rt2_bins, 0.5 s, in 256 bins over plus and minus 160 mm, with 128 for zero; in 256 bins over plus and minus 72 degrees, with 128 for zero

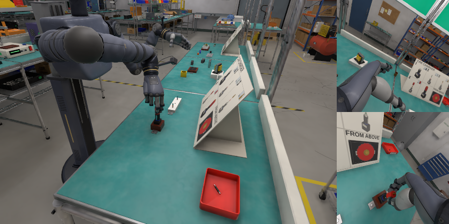R 475 -212 895, 0 0 -100, 45 -89 0, 11, tips 14 33 124, 24 57 125, 6 61 126, -10 43 56, -22 41 51. L 472 307 1046, 40 -83 -40, -91 -42 -2, 96, tips 15 12 123, 21 -106 124, 4 -106 125, -13 -107 122, -28 -104 102. Base. Camera 654 -863 1284, -17 84 -51, 98 22 3

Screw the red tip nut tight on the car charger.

0 128 127 128 128 128 102 255 123 126 128 128 128 128 128 129 129 128 128 128 128 128 128 128 128 128 128 128 128 0 128 128 128 128 128 128 128 128 128 128 128 128 128 128 128 128 128 128
